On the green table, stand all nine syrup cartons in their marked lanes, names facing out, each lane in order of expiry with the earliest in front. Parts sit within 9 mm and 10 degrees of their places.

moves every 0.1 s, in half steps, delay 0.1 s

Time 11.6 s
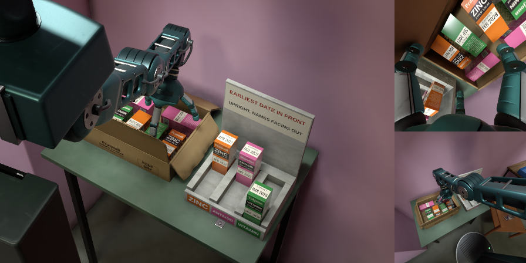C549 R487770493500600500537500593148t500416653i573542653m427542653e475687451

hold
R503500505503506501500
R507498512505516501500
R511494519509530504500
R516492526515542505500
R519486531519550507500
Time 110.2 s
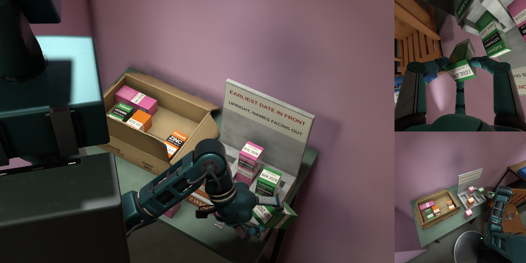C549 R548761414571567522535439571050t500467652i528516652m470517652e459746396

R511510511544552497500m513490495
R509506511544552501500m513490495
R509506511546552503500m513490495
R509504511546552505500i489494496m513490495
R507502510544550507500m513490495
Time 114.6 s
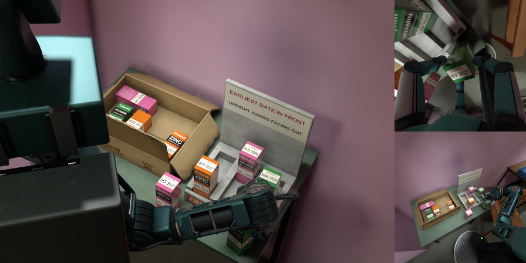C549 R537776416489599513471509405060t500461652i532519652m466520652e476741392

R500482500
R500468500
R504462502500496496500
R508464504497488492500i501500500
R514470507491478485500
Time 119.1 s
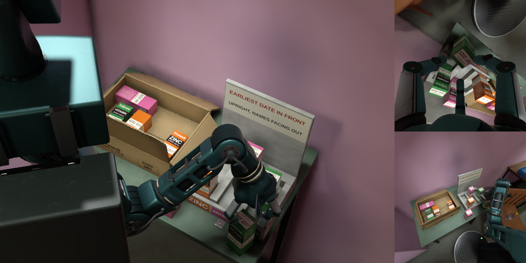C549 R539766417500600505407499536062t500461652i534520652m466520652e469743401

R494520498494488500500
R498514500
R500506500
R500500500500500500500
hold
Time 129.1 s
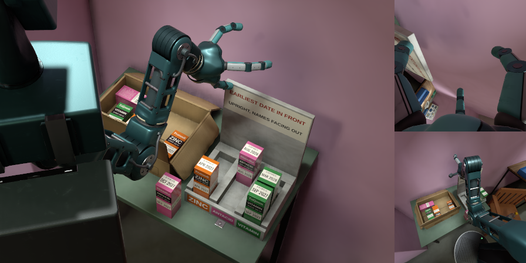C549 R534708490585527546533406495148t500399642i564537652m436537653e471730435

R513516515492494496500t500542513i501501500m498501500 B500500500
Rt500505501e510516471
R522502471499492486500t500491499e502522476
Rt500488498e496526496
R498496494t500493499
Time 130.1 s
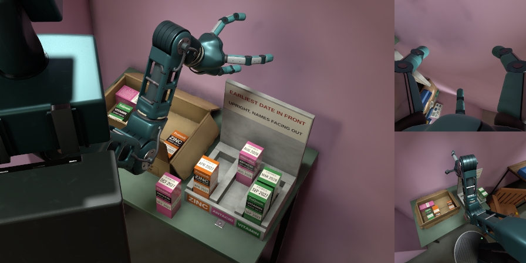C549 R536705495586520546529405487133t500426653i565537652m435538653e471731434

R467510510527522524500
R457532511526526532500
R448554505526532542500
R444564499523536547500
R438570494521538549500
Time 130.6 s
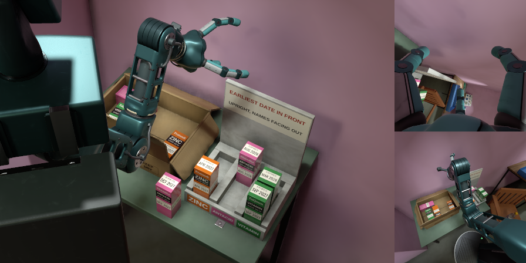C549 R524716496587539529549425456132t500426653i564537652m435537653e465732435

R434570496517540549500
R434566502513542549500
R438562506511544549500
R440560504509544547500
R444564501507546547500
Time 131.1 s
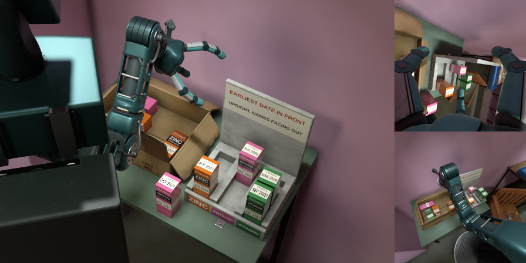C549 R506735495568573505552456427132t500426653i564537652m435537653e460732437

R452570497503548544500
R458576493501550544500
R460582494501550542500
R460584496502550540500
R458584499500552540500
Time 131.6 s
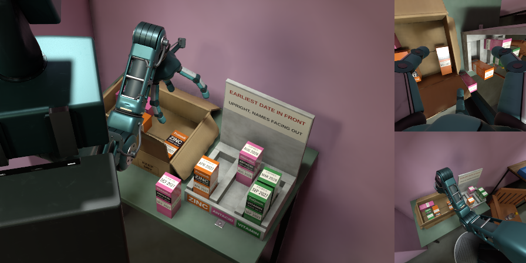C549 R494756494531593482527473407132t500426653i564537652m435537653e460733436

R458578501500550536500
R460570502498544530500
R464560502498536526500
R470548500499528520500
R480538501499518512500
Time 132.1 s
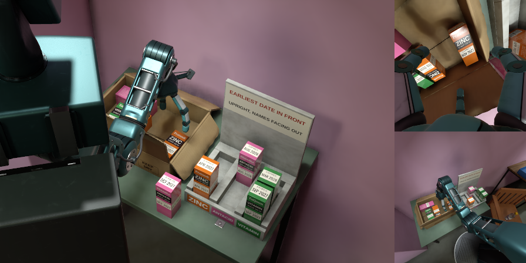C549 R482774494497597475497475403132t500426653i564537652m435537653e460735433

R492530500500508504500
R498522500
R500510500500500500500
hold
hold
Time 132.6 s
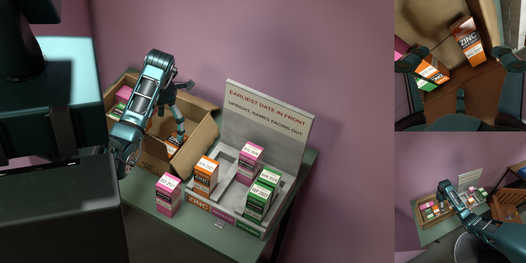C549 R481779494494596474494474404132t500426653i564537652m435537653e460735432

hold
R502510502496498500500
R504522506492498500500
R506526508490498499500
R504524508492496500500
R504526508492496498500
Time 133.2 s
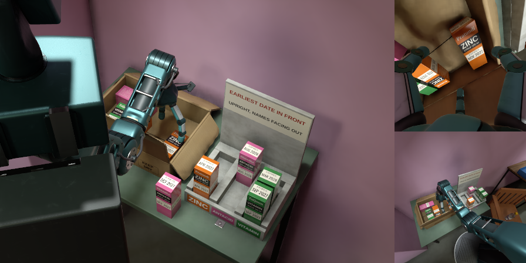C549 R482783495494595469496468405132t500426653i564537652m435537653e461733436

R504526508490498497500
R504526506490498499500
R504524506492496500500
R502520504
R502516502
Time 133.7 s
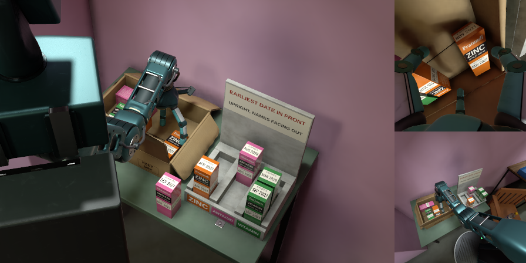C549 R483790497496592461498461408131t500426653i564537652m435537653e462729441

R500514500500500500500
R500510498
R498506500
R498502502
R492502506
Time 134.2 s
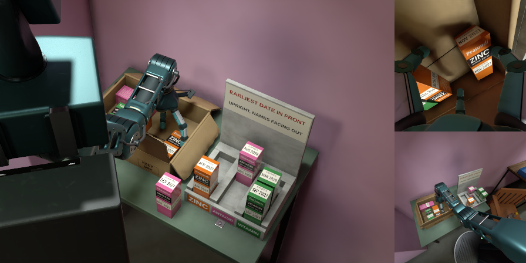C549 R483792497497592460498460408132t500426653i565537652m435537653e462729442

R485502509
R481502513
R481502513
R481502513i497498502
R481500511i496498502
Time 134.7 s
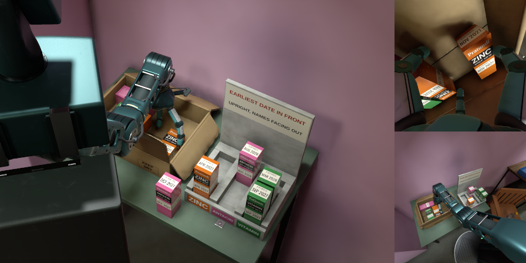C549 R479793499497592461498460408133t500427653i567539652m435537653e460728444

R492496504t500499499
R504490496t500501499i498499501m502499500
R510490493t500507500m507496500
R510494493t500511501m510494500
R510496495i501501500m510494500
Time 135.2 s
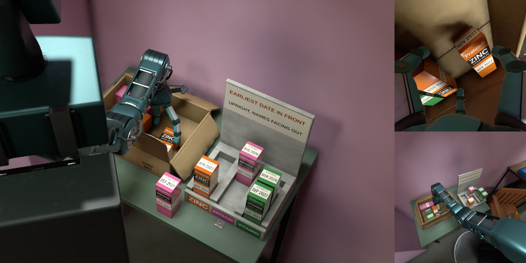C549 R479791499496592461498460408127t500430652i565538653m439535653e460728443

R510496495t500507500m510494500
R510496495m510494500
R508498494t500504500m510494500
R510498495t500504500i501500500m504498500
R510498495t500505500m504498500
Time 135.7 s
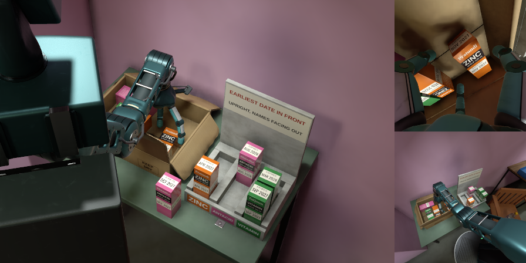C549 R481790498496592461498461408110t500440653i566538653m454526653e461728442

R508496494t500505500
R508496494t500505500i501500500
R510498493t500505500m502499500
R510498493t500505500
R512498493t500499500i503502499
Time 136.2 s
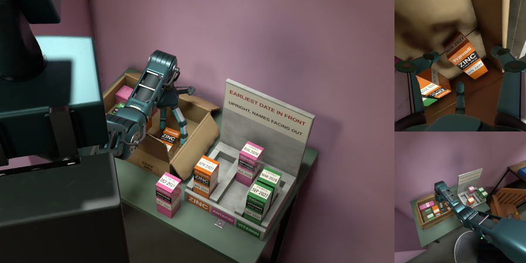C549 R484789497497592461498461408100t500447653i563537654m457525653e462729441

R512498493t500495500i498499500m505497500
R508498494t500503499i489494500m511494498
Rt500510499i484491500m515491497
Rt500511499i486492500
Rt500511499i487493499
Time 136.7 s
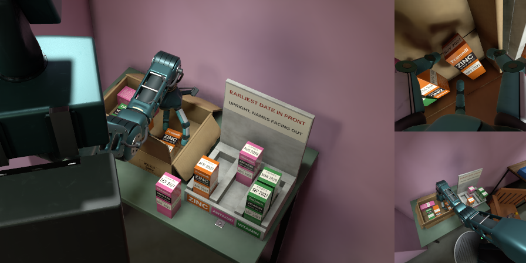C549 R486789496496592461498460408078t500453652i551530654m469518651e463729441

Rt500496500i494496498m487507502
Rt500494501
hold
hold
R500500498500496500500
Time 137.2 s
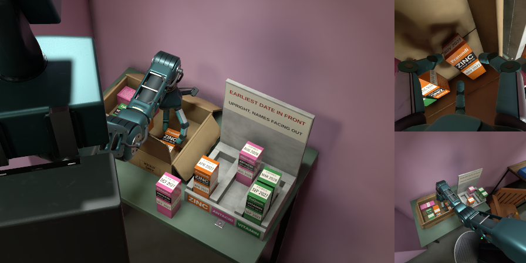C549 R486789496496592461498460408080t500451653i543525652m459524652e463729441

R500500496500488500500
R500500494500484500500
R500500494500484500500
R500504494498486500500
R500508496498488500500
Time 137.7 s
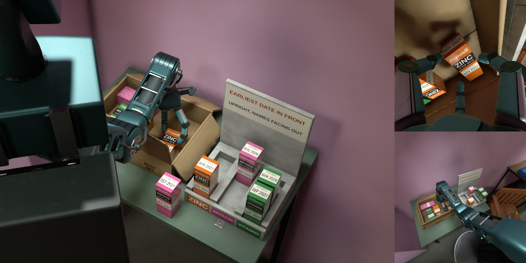C549 R486789494501592460509460409081t500451653i543525652m458524652e462730440

R500510498500492500500
R500512498
R500512498
R500512500
R500510500
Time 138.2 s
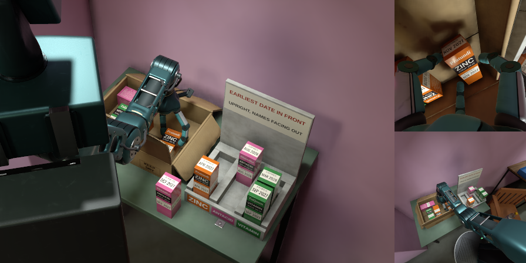C549 R486792494503592460513460409081t500451653i543525652m458524652e462730439

R500510500
R500512500
R500510500
R500506500
hold
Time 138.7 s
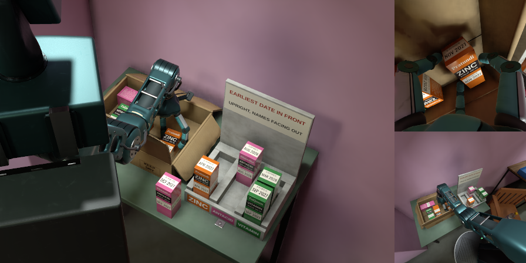C549 R486795494503592460513460409081t500451653i543525652m458524652e462730440

hold
Rt500503500i497498500m503498500
Rt500509500i492496500m508496500
Rt500512500i490494500m510494500
Rt500512500i490494500m510494500
Rt500500499i498499500m501500500
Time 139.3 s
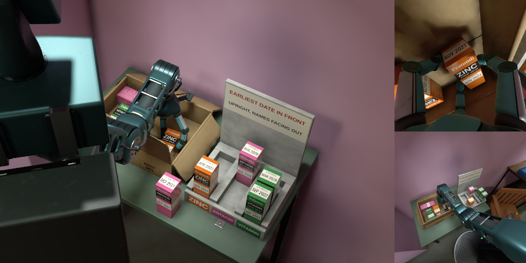C549 R486795494503592460513460409064t500461653i537521653m466520652e462730439

Rt500503498i493496498m504498498
Rt500507497i487493496m509495497
Rt500509498i486492496m511494497
Rt500511498i484491496m512493497
hold
hold
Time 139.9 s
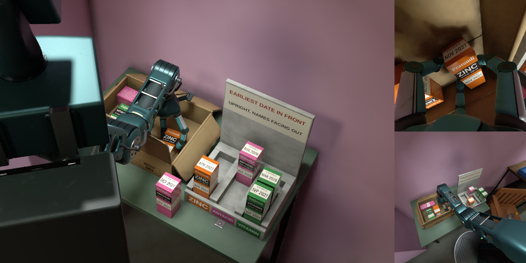C549 R486795494503592460513460409057t500466651i537521653m470517651e462730439

hold
R500496500
R500482500i483490495
R500464500
R500450500
R500444500
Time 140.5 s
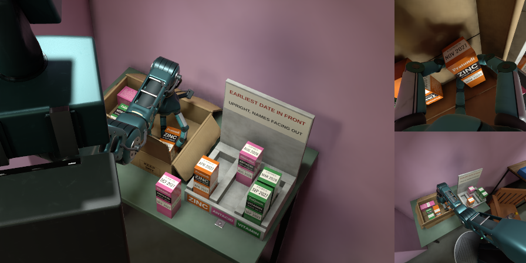C549 R486790494503592460513460409056t500466651i537522653m472516651e462730439

R500454500
R500468500
R498484500
R500494500
hold
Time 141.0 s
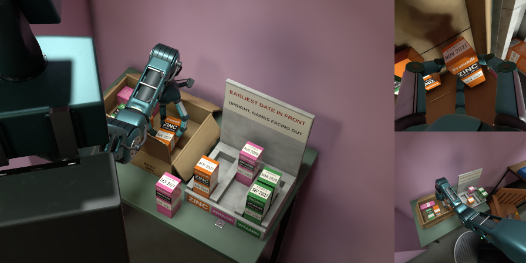C549 R486781494503592460513460409056t500466651i537522653m472516651e462730440

R500498500
R500496500
R502480498504500498500
R510462497508500496500
R523444489514498495500
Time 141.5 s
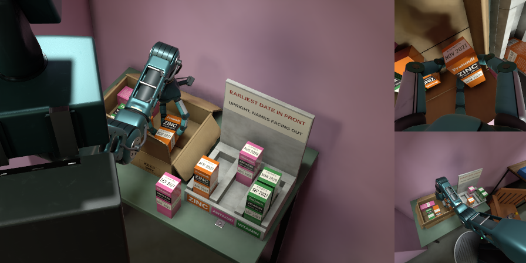C549 R487777494504593463512463408056t500466651i537522653m472516651e463731439

R537430480518498495500
R550422471520498493500
R556418465521498491500
R557420457523498489500
R551424451523498489500
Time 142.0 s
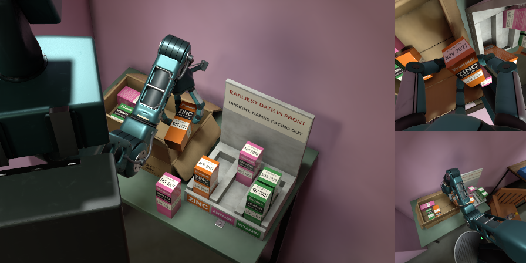C549 R500757486512598483512482403056t500466651i537522653m472516651e467734432

R536432440523498491500
R522442429523500491500
R517456413527500488500
R518470399529502486500
R519490391531502486500
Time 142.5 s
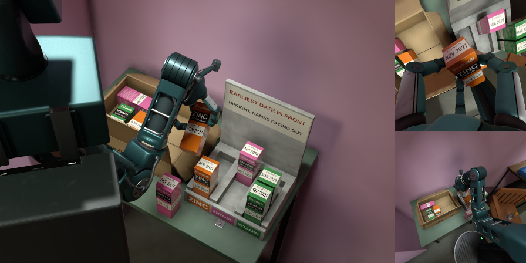C549 R507743466522597508512505401056t500466651i537522653m472516651e468740416

R519508391533502486500
R520526395535502486500
R522536401537502484500
R525546411539504482500
R527554419539506482500
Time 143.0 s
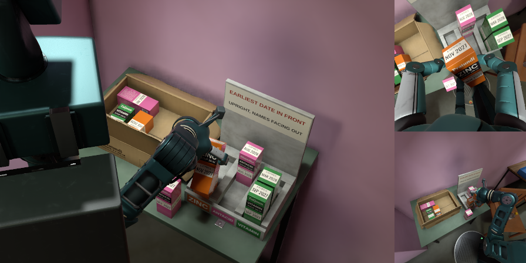C549 R514750440535585539513537408056t500467651i537522653m472516651e444748391

R530560430539508480500
R534564438541510478500
R536570440543510479500
R536574442543510477500
R533572454537510478500
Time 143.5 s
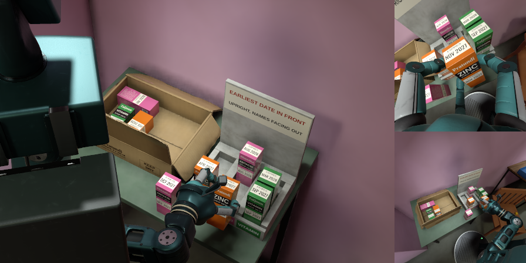C549 R523767423553555565517568429056t500467651i537522653m472516651e433747395

R528568468529508484500
R517560483519504491500
R508550492508502494500
R502536498
R500524500
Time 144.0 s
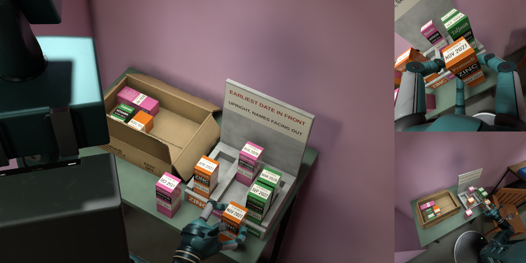C549 R527782419560538570521577440056t500467651i537522653m472516651e441748393

R500518500
R500516500
hold
hold
hold
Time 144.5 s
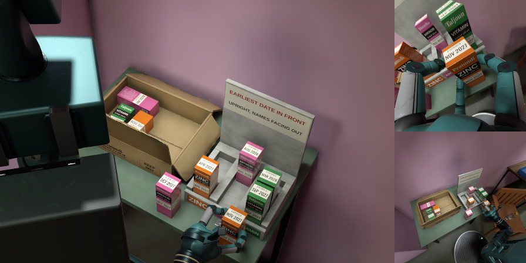C549 R527785419560539570521577440056t500467651i537522653m472516651e442748392

Rt500504499i485491496m506497498
Rt500497500i492495498m499501500
Rt500489501i500500499m490506501
Rt500487501i503502500m488507502
Rt500488501m487507501
Ri503502500
Rt500499500m498501500
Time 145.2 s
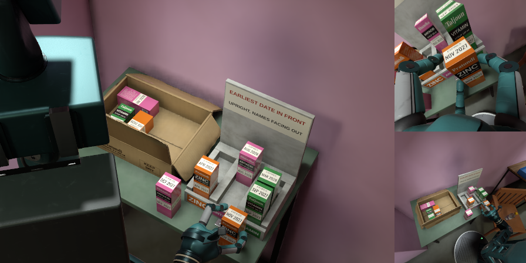C549 R527785419560539570521577439078t500452652i540523653m459524652e442748392

hold
R498492500i499500500
R496474498
R496458496
R496448494
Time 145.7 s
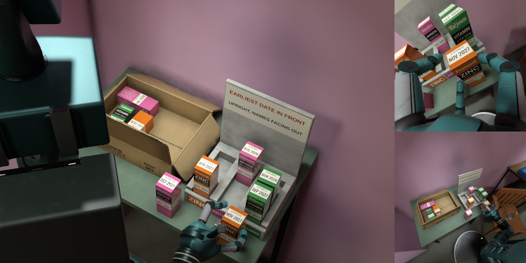C549 R527780418560539570520577439077t500453652i541523652m459523652e440747393

R494446494
R494446494
R494444496500500502500
R496446498498502506500
R500454500493504514500
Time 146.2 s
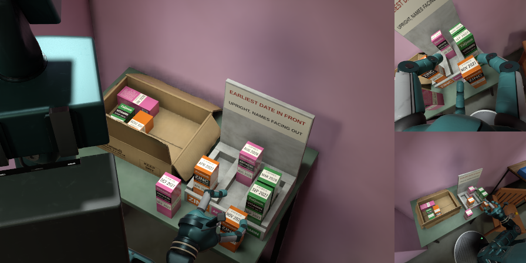C549 R525765417560541569518577438077t500453652i540523652m459523652e435747395

R506466500486508525500
R510478503480510537500t500505500i496498500m504498500
R514488503475512545500
R518494503473516548500t500505500i496498500m504498500
R518496505473518550500t500504500i496498500m504498500
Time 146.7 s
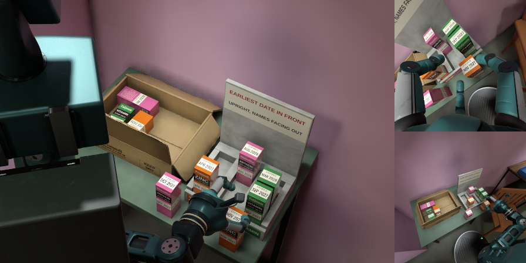C549 R528761417546572552486564424069t500458652i537521652m463522652e439747393

R518500507473520550500i495497499m505497499
R516504507473520546500i498499500m502499500
R512512507478516541500t500503499i496498499m504498499
R510524507482514533500t500501500i500500501m500500501
R506532504487510521500
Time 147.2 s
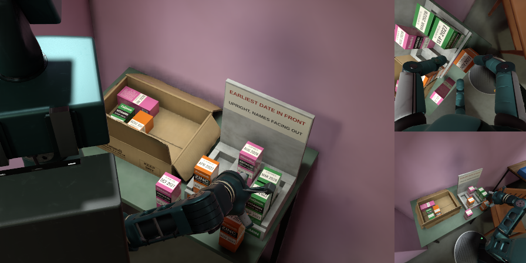C549 R531764418518594528454533418059t500462652i533519652m467519652e454747391

R500532502493504510500
R498524500
hold
hold
hold
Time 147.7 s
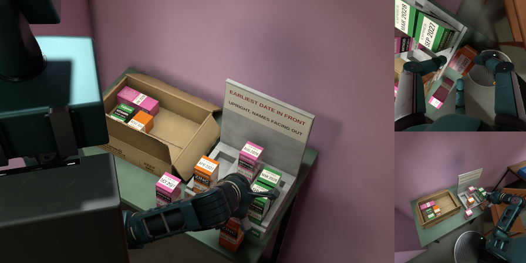C549 R531769418515596525451529418061t500461652i534520653m466520653e454747391

R500510500500502500500
R500520500500504500500
R498524500
R498524500
R500524500
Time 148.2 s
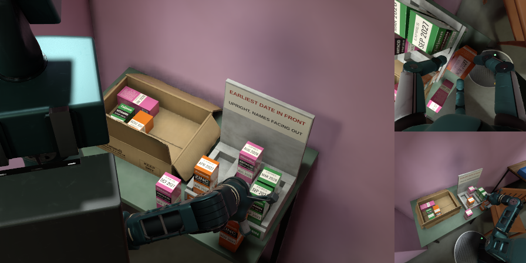C549 R531773418515596525449529419061t500461652i534520653m466520653e452747391

R500522500
R500520500
R500516500
R500508500
hold
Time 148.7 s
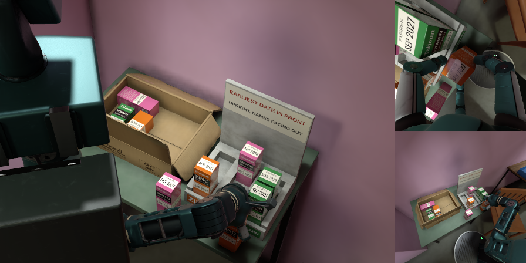C549 R531778418515596525450529419061t500461652i534520653m466520653e450747391

R500500500
Rt500505500i495497499m505497499
hold
Rt500505500i495497500m505497500
Rt500501500i499500500m501500500
Rt500504499i494497498m506497498
Rt500508497i488493496m511494496
Rt500511497i485491495m514492495
